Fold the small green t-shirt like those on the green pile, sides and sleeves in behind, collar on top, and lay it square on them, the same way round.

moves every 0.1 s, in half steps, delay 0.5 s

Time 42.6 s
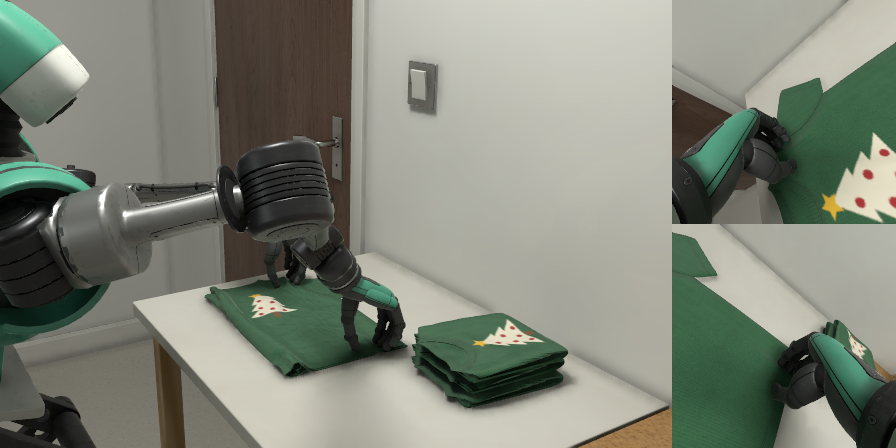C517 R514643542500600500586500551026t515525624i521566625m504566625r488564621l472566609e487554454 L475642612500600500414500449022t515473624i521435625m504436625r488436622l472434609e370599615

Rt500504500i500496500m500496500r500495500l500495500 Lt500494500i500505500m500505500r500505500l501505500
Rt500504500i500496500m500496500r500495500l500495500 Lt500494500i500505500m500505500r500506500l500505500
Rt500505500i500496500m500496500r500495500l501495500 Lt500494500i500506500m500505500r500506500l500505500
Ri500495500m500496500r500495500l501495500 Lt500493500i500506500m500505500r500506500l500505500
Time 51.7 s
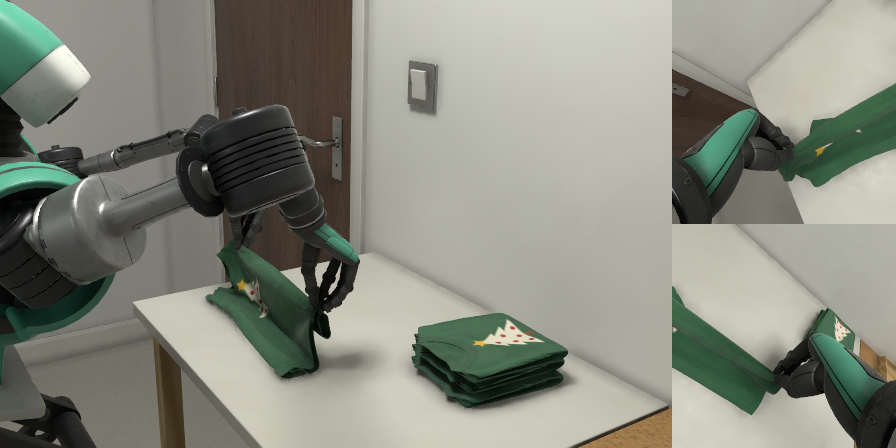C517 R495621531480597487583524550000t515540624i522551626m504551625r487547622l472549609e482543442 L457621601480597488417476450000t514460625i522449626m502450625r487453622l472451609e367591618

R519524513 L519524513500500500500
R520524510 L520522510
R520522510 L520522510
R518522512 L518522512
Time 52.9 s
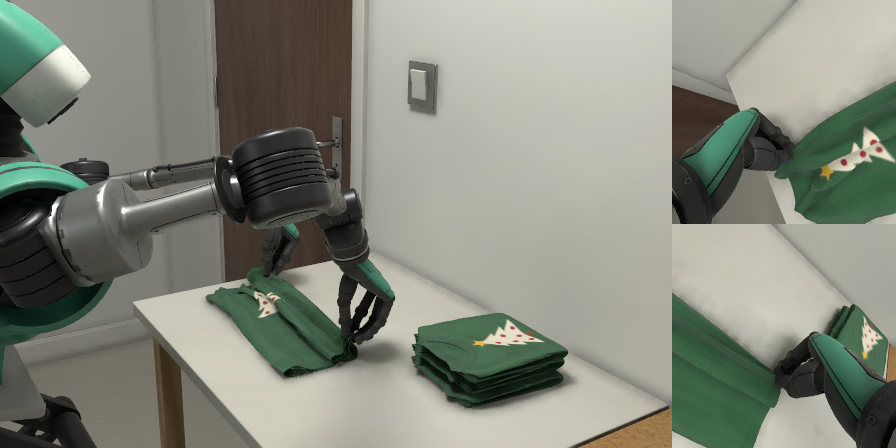C517 R507637538472595483581533549000t515540624i522551626m504551625r487547622l472549609e486551456 L469636608472595483419468452000t514460625i522449626m502450625r487453622l472451609e379596614

R512504506e503510510 L512504506
R508506504e504514505 L509508506
R509502506e504514505 L509502506
L505502504
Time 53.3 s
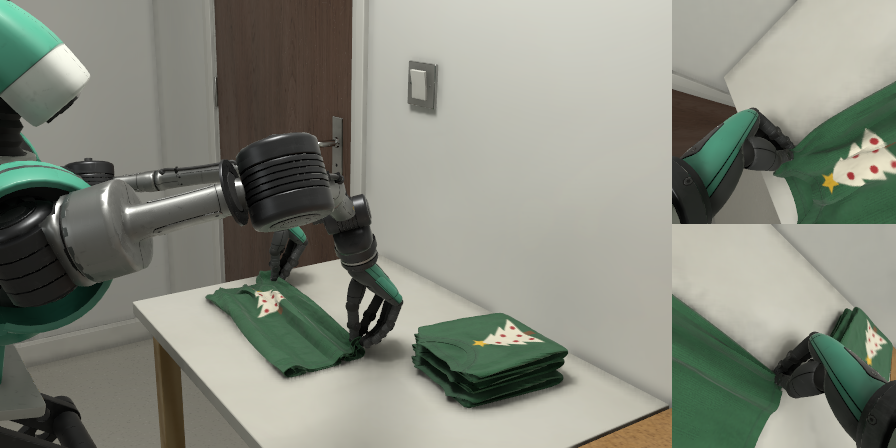C517 R510639540472595483581533549000t515540624i522551626m504551625r487547622l472549609e487554459 L472639610472595484419468452000t514460625i522449626m502450625r487453622l472451609e381596613

hold
hold
hold
hold
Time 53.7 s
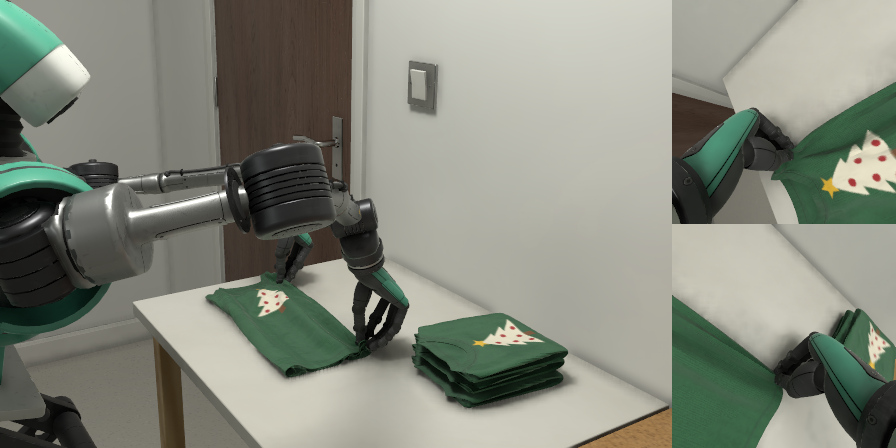C517 R513641542472595483581533549000t515540624i522551626m504551625r487547622l472549609e487556460 L474640612472595484419468451000t514460625i522449626m502450625r487453622l472451609e383596612

hold
Rt504528486i498484492m500494496r500503501l499503501 Lt504468484i497517492m502506496r500497500l499497501
Rt501507496i499504500m499508499r499514502l497512502 Lt502491495i499499499m501492500r499486501l498488502
Rt500484500i500518501m500521501r499525501l499524501 Lt500517500i499482501m501477502r499475501l499476501
Rt501475501i501526500m500524501r500524500l501525499 Lt500525500i498478500m501475501r499474501l501474499
R500498500t500473502i501521499m500518500r501514499 Lt500529500i498477498m501481499r501486499l502483498
Rt500486500m500509499r501509498l502508499 Lt500514499i499484498r501492498
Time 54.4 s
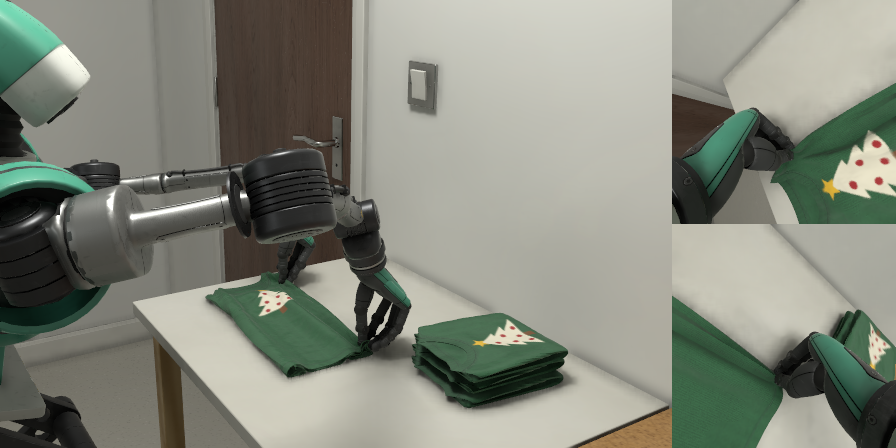C517 R513641542472595483581532549000t515540624i521551626m504551625r487548622l472549609e487557460 L475640612473595484419468451000t515460625i523448626m503450625r488452622l472450610e384596612

Rt500496500i500506499l501504499 Lt500503500i499488499m500492499l501497499
Ri500504499 Li500491500m500494500
Rr500501500l500502500 Li500492500r500499500
Ll500499500
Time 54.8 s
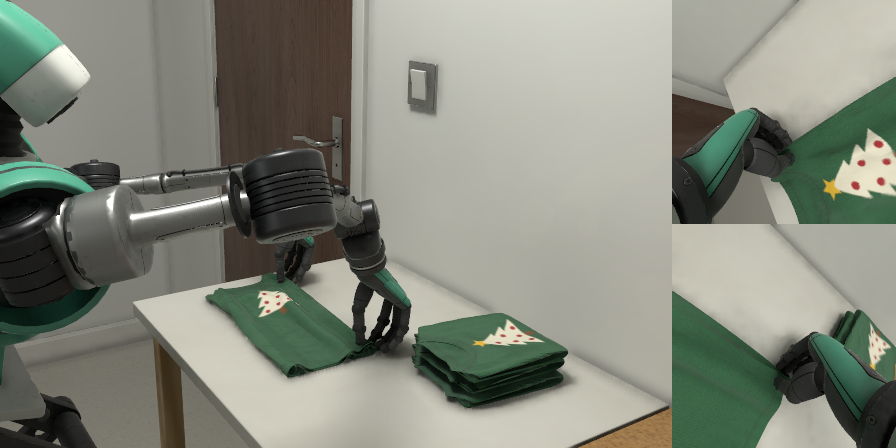C517 R513641542472595483581532549033t515524624i521570626m504572626r487572623l471573610e487556460 L475640612473595484419468451030t515477625i522433626m504430626r486427623l471426610e384596612

Ri500502501 L500504500i500494501
R500498500500500497500 L500502500500500500500
R500496500502500496500i499501501 L500500500502500499500m499499501
R501496502502500496500 L500500500502500496500i500495501
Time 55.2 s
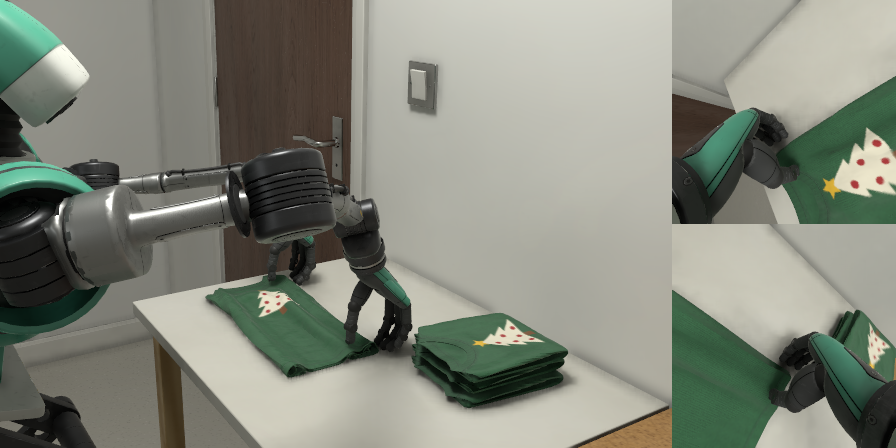C517 R513641542472595484581532549047t515516624i521578625m504578625r488578621l473579609e487556460 L475640612473595484418469451047t515484625i521423624m504421624r487422621l472421609e383595612

R503494500504500495500i500498500 L500498500504500495500i501497502m500502501
R500494500503500493500 L500494500504500495500i501498501m500503500
R500492500504500492500 L500492500504500492500i501500501
R501490502504500492500i500499500 L503490500504500492500i500503500
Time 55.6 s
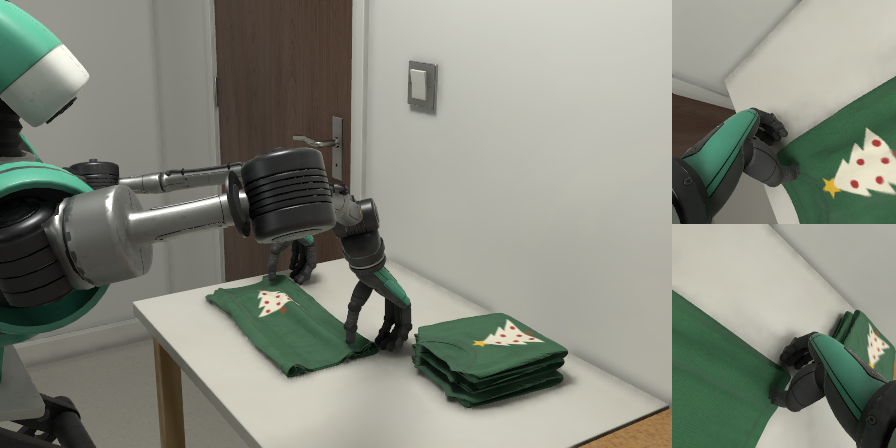C517 R513640542474595484582531549048t515516624i521580625m504578625r487578621l472580609e487556459 L475640612474595484418469451049t515484625i521420625m504419625r487422621l472420609e383596612

R504486502504500492500 L504486502504500492500i500504500
R504482502505500494500 L504482502506500491500i499504499
R504474502506500491500 L504476502506500491500
R502466503506500488500 L504468502506500491500
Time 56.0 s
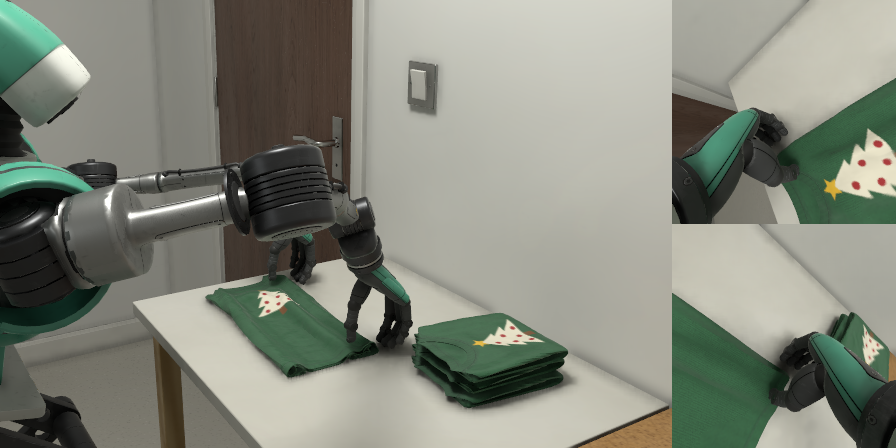C517 R513639542477596486583527550047t515516624i521578625m504578625r487578621l472580609e487555458 L475639612477596487417474451049t515484625i521418626m504422625r487422621l472420609e381596613

R500458500508500487500 L501458502506500488500
R498454497507500490500 L496452498508500487500
R491450494507500490500 L491448494506500488500
R486448491506500491500 L485448493506500491500
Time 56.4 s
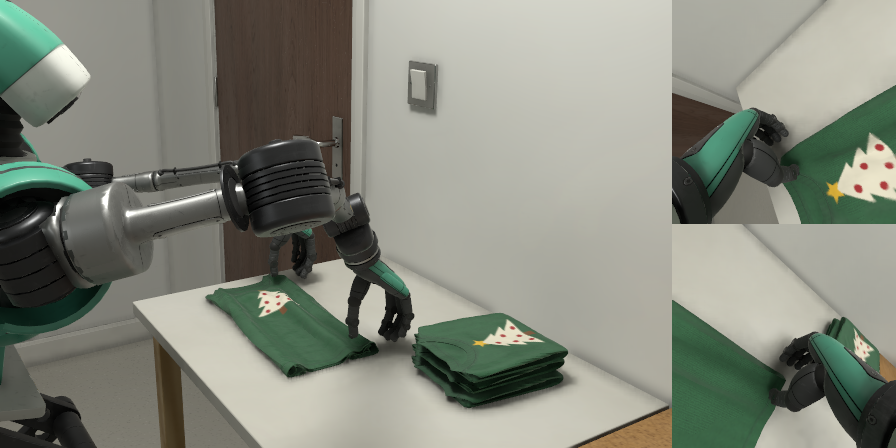C517 R514636543483598490584520551047t515516624i521577625m504578625r487578621l472580609e486552456 L476636613484598490416481450047t515484625i521422626m504422625r487422621l472420609e379595614

R482452488504500492500 L482450488504500492500
R479456488504500492500 L479454488504500492500
R479462488503500493500 L481462487504500495500e481484508
R482470488502500496500e494492477 L482470488502500496500
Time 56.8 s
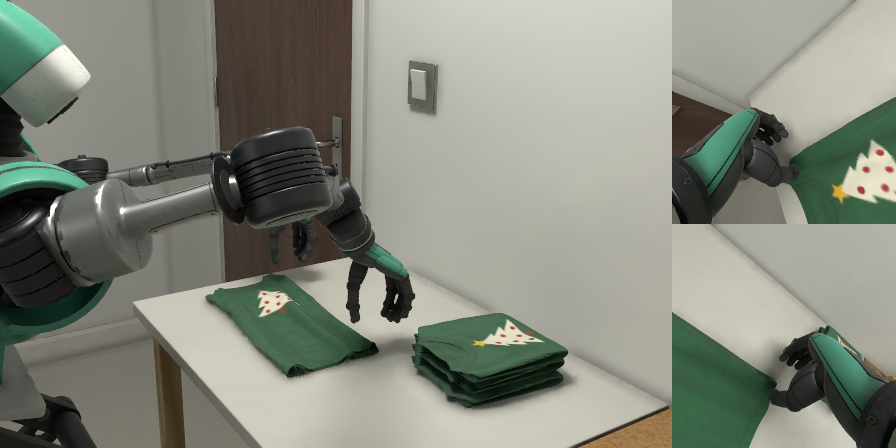C517 R515627543492600495585510551047t515516624i521577625m504578625r487578621l472580609e485548451 L476627613492600496414491449046t515484625i521423625m504422625r487422621l472420609e376593615

R488482494e498500484 L487482492502500496500
R495492496502500499500
hold
hold
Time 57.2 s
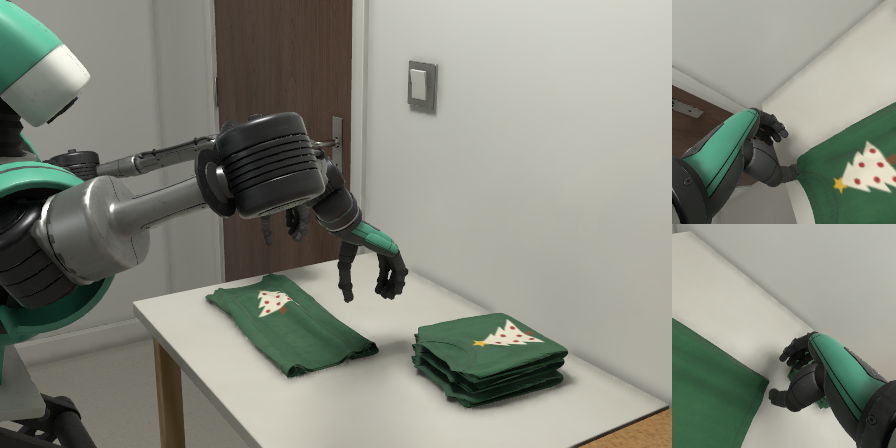C517 R511616540499600499586501551047t515516624i521577625m504578625r487578621l472580609e482543445 L472616610499600499414499449046t515484625i521423625m504422625r487422621l472420609e372590617

hold
L500498500 B500504495
B499513481
B497526463
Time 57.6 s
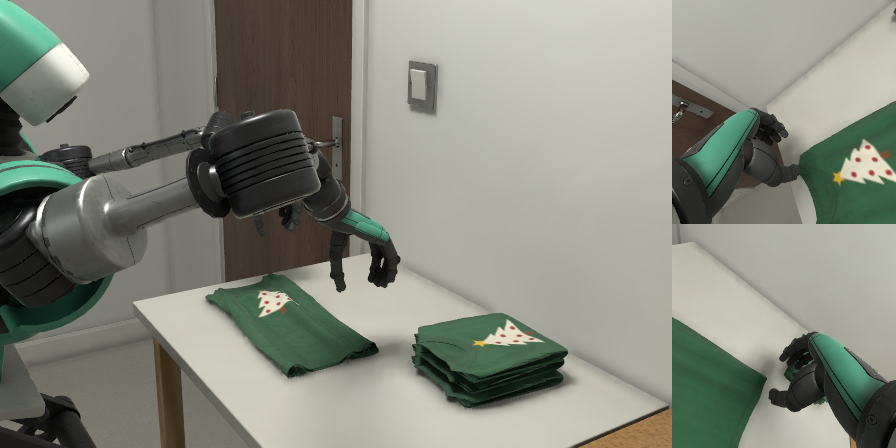C517 R509614539500600500586500551047t515516624i521577625m504578625r487578621l472580609e482543443 L471614610501600501414501449046t515484625i521423625m504422625r487422621l472420609e370589618

B496537449
B496544440
B497547436
B497544438
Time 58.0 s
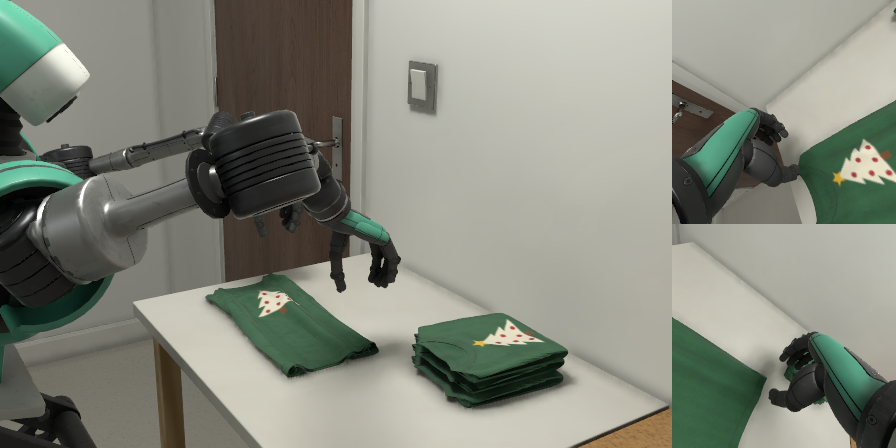C517 R509614538500600500586500550047t515516624i521577625m504578625r487578621l472580609e480543442 L472614609500600501414501450046t515484625i521423625m504422625r487422621l472420609e372589620

B498537447
B498527462
B499514480
hold
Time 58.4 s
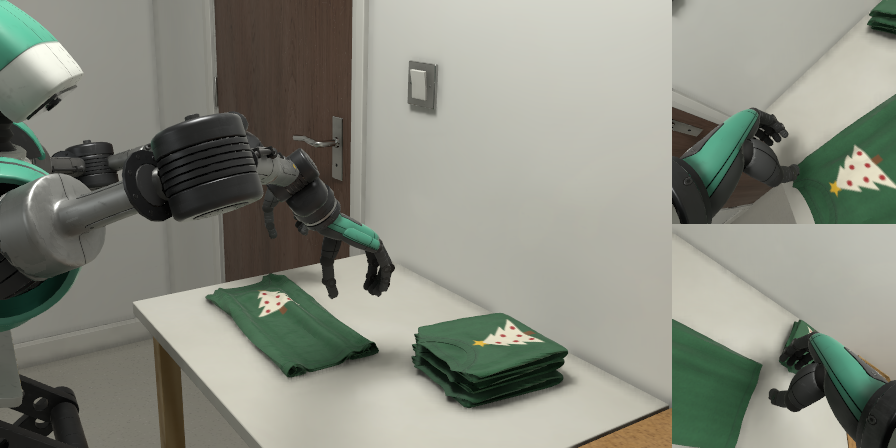C517 R504614528500600500594500534047t515516624i521577625m504578625r487578621l472580609e459543439 L479613605501600500406501466046t515484625i521423625m504422625r487422621l472420609e383589632

hold
hold
hold
hold
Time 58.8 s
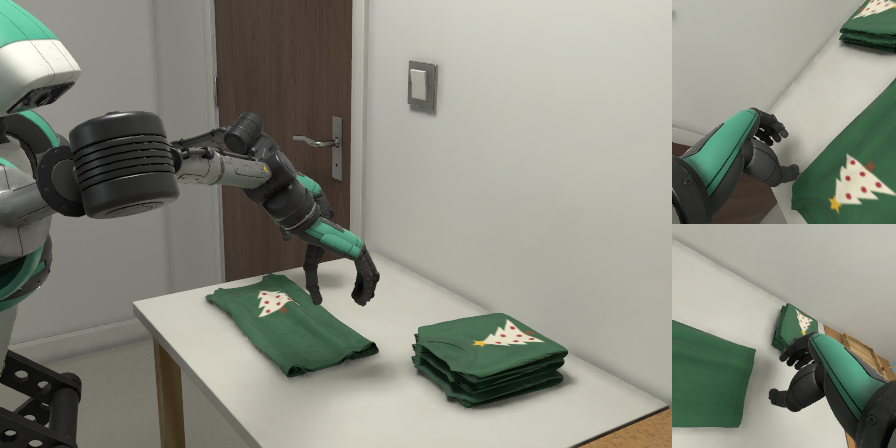C517 R500614523500600500597500523047t515516624i521577625m504578625r487578621l472580609e445543439 L485614602501600500403501477046t515484625i521423625m504422625r487422621l472420609e392589640

hold
R500498497
R503496490502502499500
R505492484504506499500
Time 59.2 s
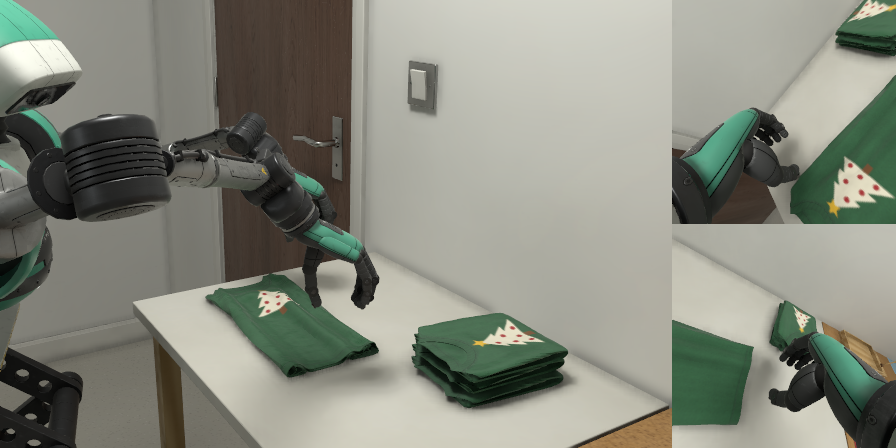C517 R501614522500600500597500523047t515516624i521577625m504578625r487578621l472580609e445543439 L486614600500600500403501478046t515484625i521423625m504422625r487422621l472420609e392589639

R508488480506508498500e487490485
R510486473509510499500e482486481
R511482465510514497500e478492474
R512480459513516498500e475496466
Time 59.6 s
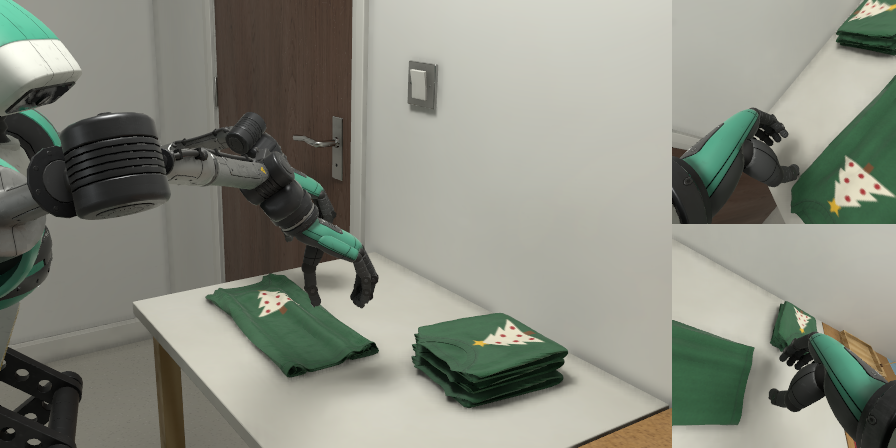C517 R501614522500600500597500522047t515516624i521577625m504578625r487578621l472580609e445543438 L485614601501600500403501478046t515484625i521423625m504422625r487422621l472420609e392589640

R512476455516518498500e470496462
R509474451519520499500e465496459
R508474450522520499500e461500457
R505472449526522498500e457502454
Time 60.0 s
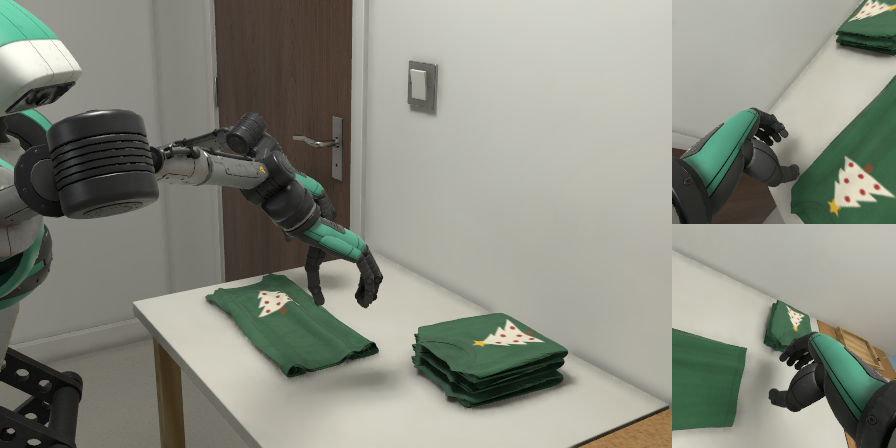C517 R503611516502600507599497514047t515516624i521577625m504578625r487578621l472580609e441542434 L485614601501600500403501478046t515484625i521423625m504422625r487422621l472420609e392589640

R502474449529524499500e455510451
R500476448530524501500e453516452
R500478448531524502500e453524452
R498482450534524503500e452530454
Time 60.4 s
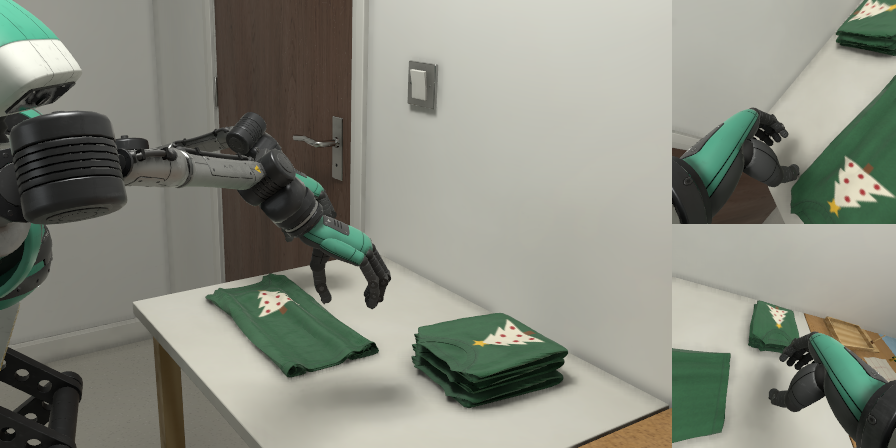C517 R505605506505598520600495500047t515516624i521577625m504578625r487578621l472580609e434541425 L485614601501600500403501478046t515484625i521423625m504422625r487422621l472420609e392589640

R496486451534526505500e454534457
R495494452532526507500e457540462
R496502454529526509500e464548467
R496510456525524511500e470554472
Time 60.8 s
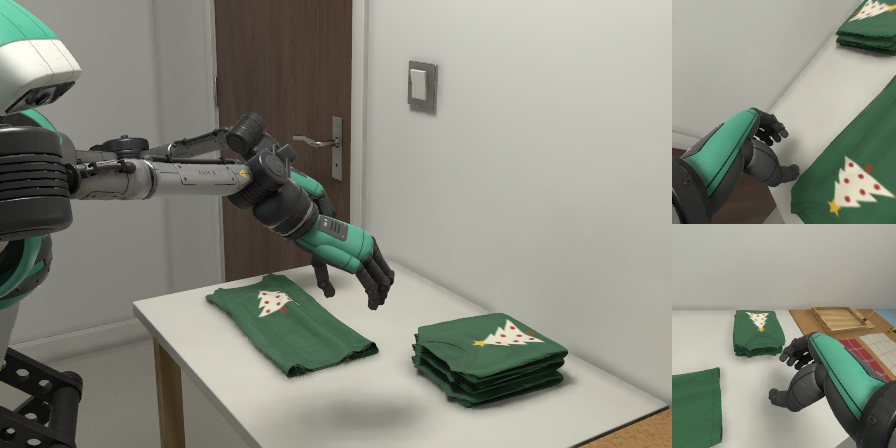C517 R506601497510592538598496483047t515516624i521577625m504578625r487578621l472580609e424545414 L485614601500600500403501478046t515484625i521423625m504422625r487422621l472420609e392589640

R496518464524522512500e476558478
R495524476523518515500e483558483
R491530491523516518500e495562494
R488532511521512519500e500564497
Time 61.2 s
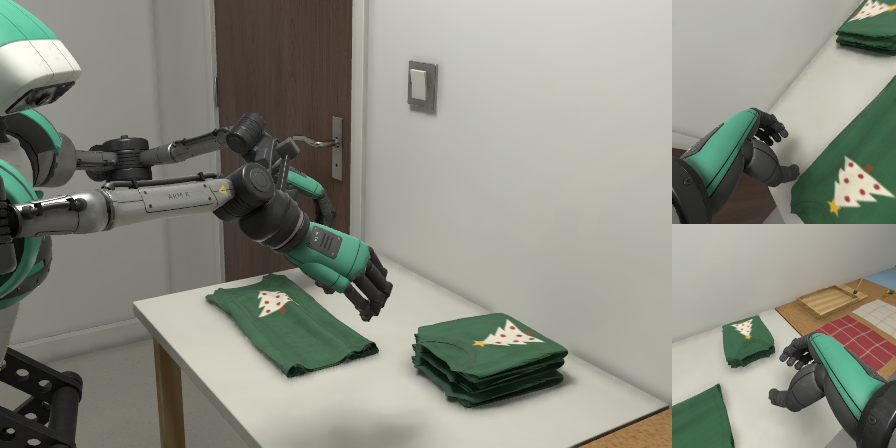C517 R505598486517579559592508462047t515516624i521577625m504578625r487578621l472580609e415554406 L485614601501600500403501478046t515484625i521423625m504422625r487422621l472420609e392589640

R487530529520506518500e514564505 Le500504500
R484530549518502519500e523566511
R482518567517496517500e534558520
R475520582516492518500e542554527
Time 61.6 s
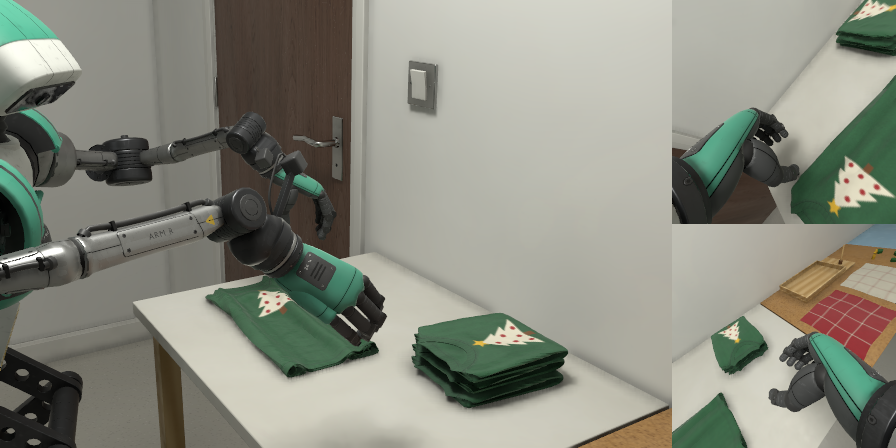C517 R504603482518570570584526453047t515516624i521577625m504578625r487578621l472580609e411567402 L485614601501600500403501478046t515484625i521423625m504422625r487422621l472420609e392589639

R471514593512488516500e549542534
R467506601508484514500e557530541
R460502605504480512500e560522545
R455498604498478511500e564510550
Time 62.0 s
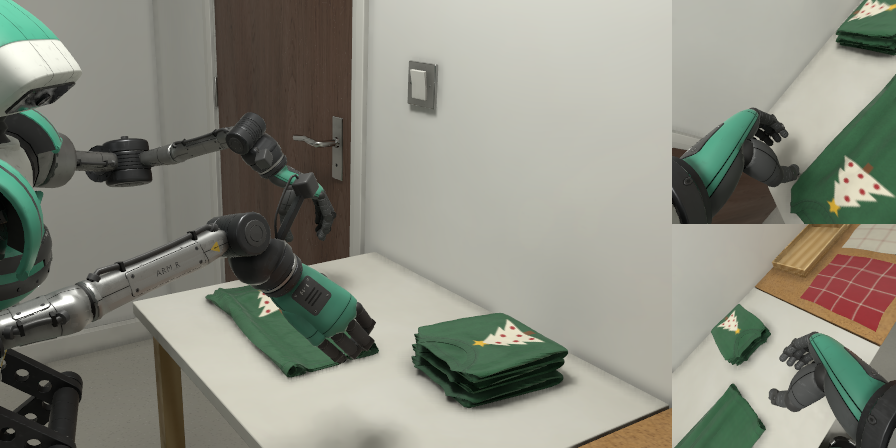C517 R501608490512562578579542455047t515516624i521577625m504578625r487578621l472580609e416581404 L485613601501600500403501478046t515484625i521423625m504422625r487422621l472420609e392590639

R450496601493478507500e564498555
R446496593489478505500e562484554
R446498586486478501500e559472554
R446498576482478498500e555464556
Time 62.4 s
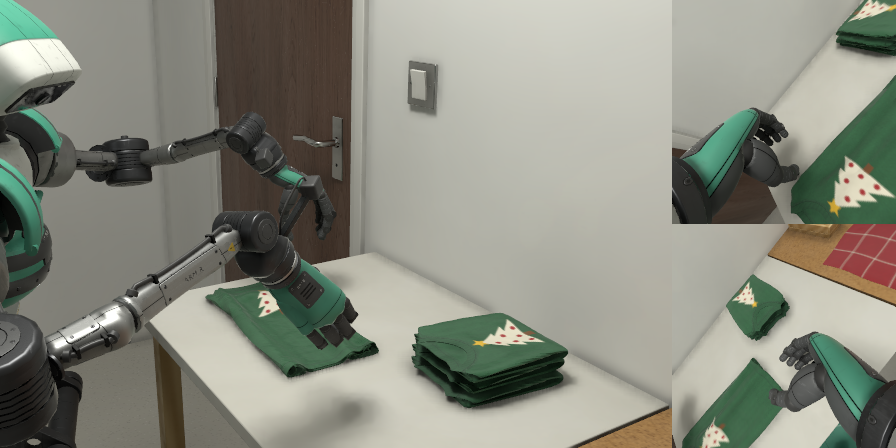C517 R493610513495556583577555468047t515516624i521577625m504578625r487578621l472580609e428588413 L485614601500600500403501478046t515484625i521423625m504422625r487422621l472420609e392590639

R447502563478480496500e549458558
R452504550475482493500e542450554
R458506538473484490500e536444553
R466508527472486488500e529440550
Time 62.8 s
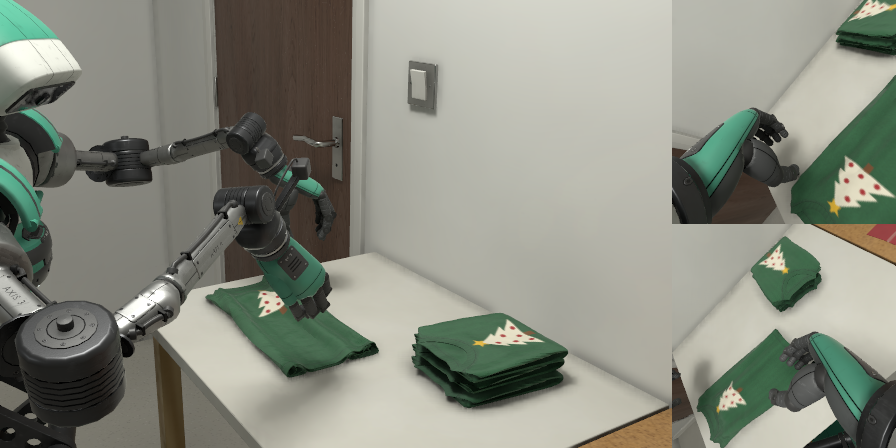C517 R482610531481560578579557476047t515516624i521577625m504578625r487578621l472580609e441585425 L485614601501600500403501478046t515484625i521423625m504422625r487422621l472420609e392590639

R473510517471490487500e522438551
R480510507469492485500e516436545
R489508498470494482500e510438545
R496508491472498481500e505442541
